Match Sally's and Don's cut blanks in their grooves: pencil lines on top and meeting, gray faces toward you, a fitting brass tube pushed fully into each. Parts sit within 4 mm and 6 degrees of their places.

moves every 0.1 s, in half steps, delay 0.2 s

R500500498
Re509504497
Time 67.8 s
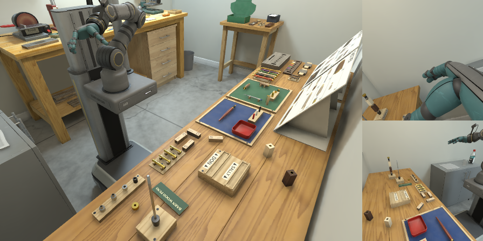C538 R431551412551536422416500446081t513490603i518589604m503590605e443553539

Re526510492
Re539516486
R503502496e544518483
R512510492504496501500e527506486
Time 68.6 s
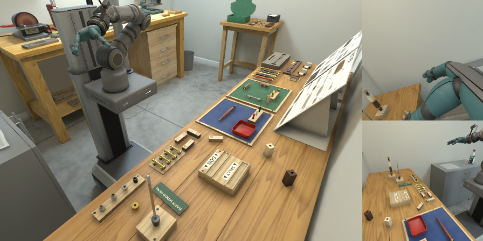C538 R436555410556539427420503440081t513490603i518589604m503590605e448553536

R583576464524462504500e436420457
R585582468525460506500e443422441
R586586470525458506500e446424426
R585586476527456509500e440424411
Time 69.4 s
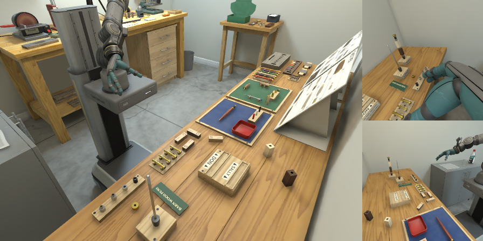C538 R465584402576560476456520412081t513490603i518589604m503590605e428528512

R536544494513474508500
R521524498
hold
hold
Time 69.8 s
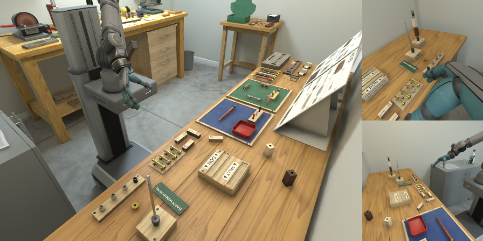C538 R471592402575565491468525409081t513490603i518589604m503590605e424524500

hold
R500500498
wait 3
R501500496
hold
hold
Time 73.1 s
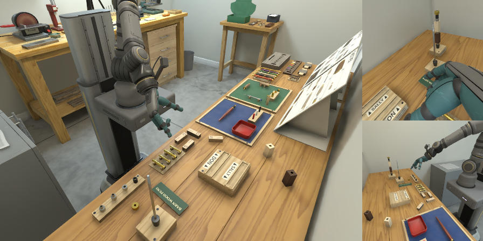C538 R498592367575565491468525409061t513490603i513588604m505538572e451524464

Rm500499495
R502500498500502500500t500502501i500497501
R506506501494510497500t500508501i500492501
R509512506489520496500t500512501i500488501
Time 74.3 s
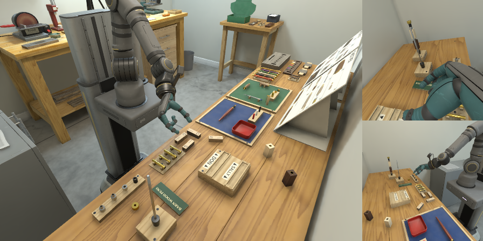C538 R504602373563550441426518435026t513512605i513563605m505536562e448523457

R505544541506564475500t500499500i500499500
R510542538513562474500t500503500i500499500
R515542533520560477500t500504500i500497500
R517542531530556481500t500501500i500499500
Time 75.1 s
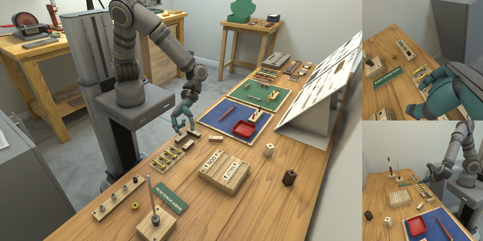C538 R507616384525557422409542502019t513516605i513560605m505536562e460531430

R516528515552542515500
R514526513551538521500
R514526511550536525500
R513526508550534525500
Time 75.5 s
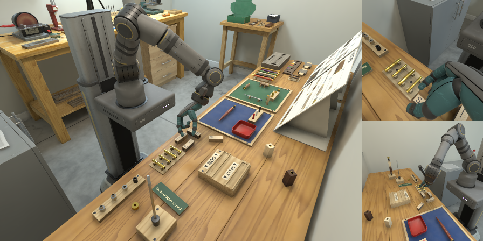C538 R509622388498582442412527540018t513518605i513560605m505536562e466539419

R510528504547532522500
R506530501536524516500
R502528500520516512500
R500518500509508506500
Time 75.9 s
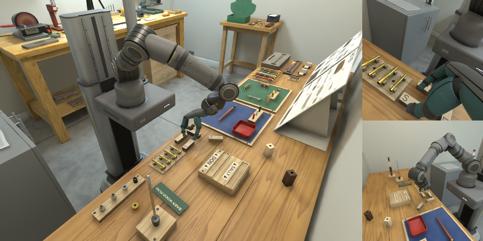C538 R510628390479592468420503559018t513518605i513560605m505536562e473552411

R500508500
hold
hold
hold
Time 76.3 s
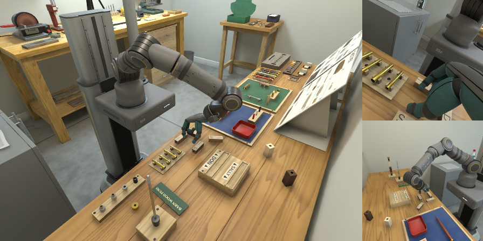C538 R510629390477593470421500561018t513518605i513560605m505536562e475555409

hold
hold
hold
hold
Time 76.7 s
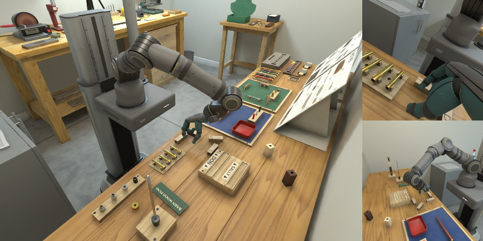C538 R510629390477593470421500561018t513518605i513560605m505536562e475555409

B504507500
B513520500
B521533500
B525539500
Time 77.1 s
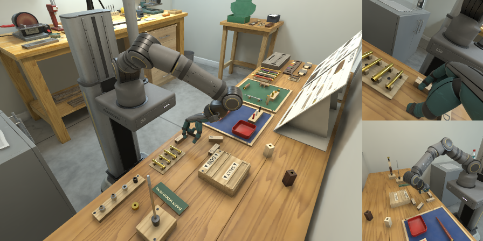C538 R515629392477593470421500561018t513518605i513560605m505536562e479555411

B525538500
B520530500
B511517500
hold
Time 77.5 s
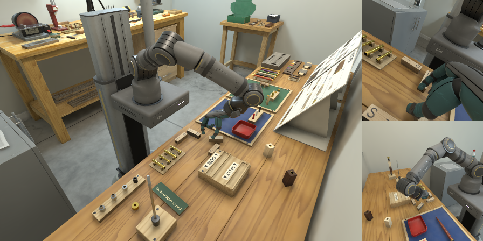C538 R532630397477593470421500561018t513518605i513560605m505536562e496555416

hold
hold
hold
hold
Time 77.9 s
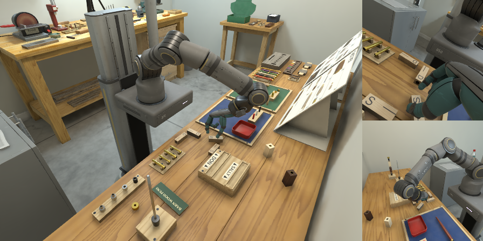C538 R532629397477593470421500561018t513518605i513560605m505536562e497555417

hold
R500500498
R502500488495500505500
R504500474488500510500
R509502457479500515500
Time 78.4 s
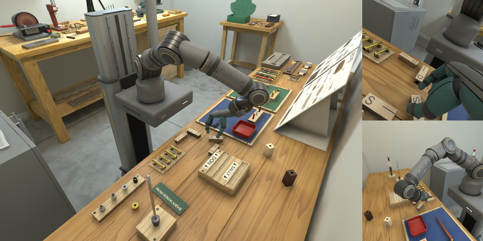C538 R533629396476592469421500561018t513518605i513560605m505536562e498556417

R511502447475498518500
R511502449475498518500
R507502461479498515500
R504500476
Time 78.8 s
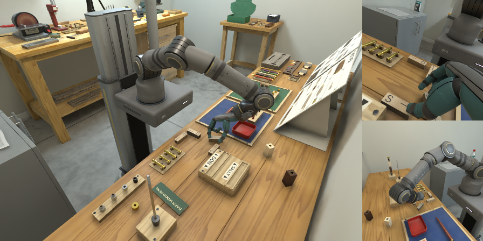C538 R534630389468585458421500561018t513518605i513560605m505536562e504561418

hold
R501498496498500502500
R500500500
hold
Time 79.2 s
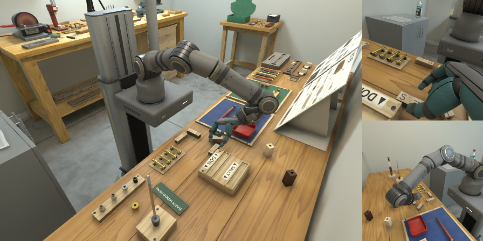C538 R534630386465581453421500561018t513518605i513560605m505536562e506563418

R500502500
R498512500
R498524498
R497532495
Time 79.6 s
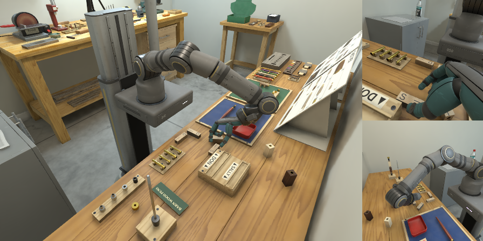C538 R535631386464581453421500561018t513518605i513560605m505536562e506564418

R497530495
R496520497
R498510498
hold
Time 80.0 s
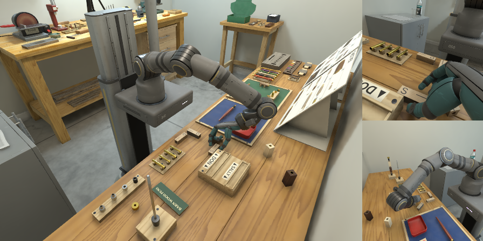C538 R534635385464581453421500561018t513518605i513560605m505536562e507566417

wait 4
R498498500
hold
hold
hold
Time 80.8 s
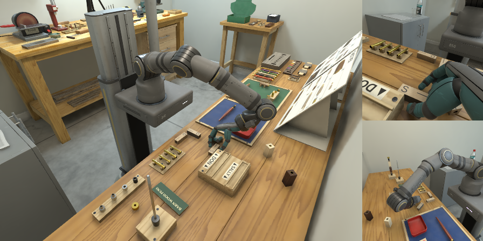C538 R534636385464581453421500561018t513518605i513560605m505536562e507567417

Rt500506500i500495500
hold
Rt500506500i500495500
Rt500505500i500495500
Rt499505500i500495500
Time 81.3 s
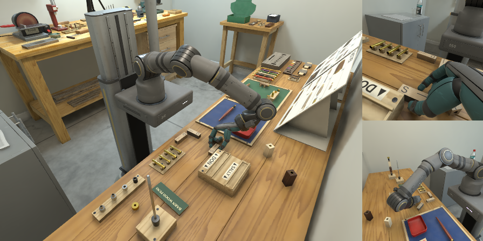C538 R534636385464581453421500561010t513523605i513556605m505536562e507567417

Rt499505500i500495500
Rt500503499i500497499
Rt501507498i501493498m500500498
Rt501507497m500500497
Rt501509498i501492498
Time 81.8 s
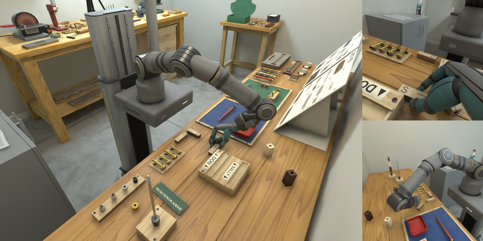C538 R534636385464581453421500561006t513526605i513553606m505536562e507567417

Rt500508498m500500497
hold
Rm500500497
hold
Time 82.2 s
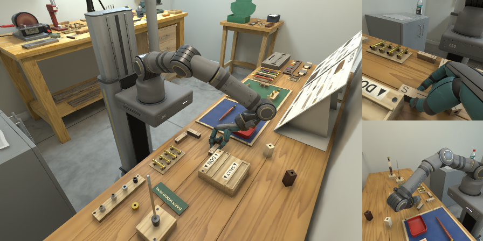C538 R534636385464581453421500561005t513527605i513553606m505536559e507567417

R500488500
R500470500498498500500t501508498m500500498
R500454498493488495500
R501448494482474489500
R499450492474460485500
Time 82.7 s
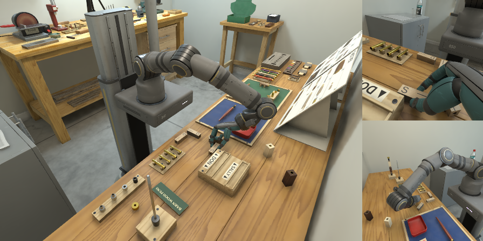C538 R534633385465581452420501560005t513527605i513553606m505536556e506563418

R500456488469450482500
R500462486469446482500
R505466485470442485500
R505472483471442491500t500506498i501494498m500501499
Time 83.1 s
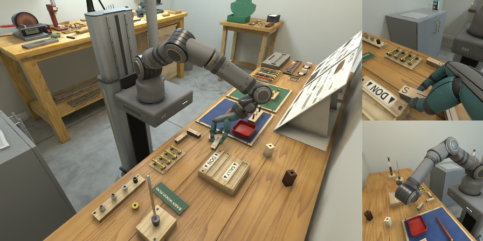C538 R535624383485574434409516538006t514526605i513553606m505536555e499549423

R503474480472440495500
R504478478474440500500t499499502i500500502m500500508
R504480478475440504500i500501502
R504482476475438506500t499500501i500499501
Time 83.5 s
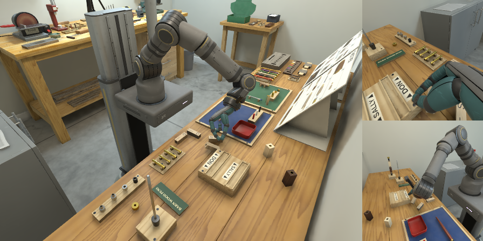C538 R537619379515561422403525500000t514534603i514545604m505537554e493539430

R506482477476438508500t499504500i500496500
R504486478478442510500t500504499i500496499
R502492486484462507500t501507497i501492497m500500497
Rt501505498i501495498
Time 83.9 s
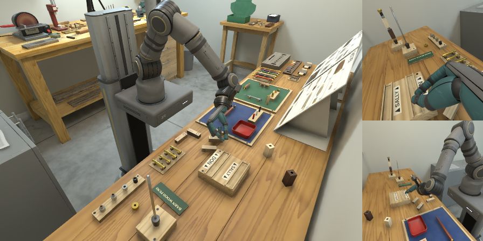C538 R538615375542551425409518462000t512534605i514545606m505537562e488534435

hold
Rm500500497
Rt500504499
R498500500504502503500t500501500i500499500m500500499
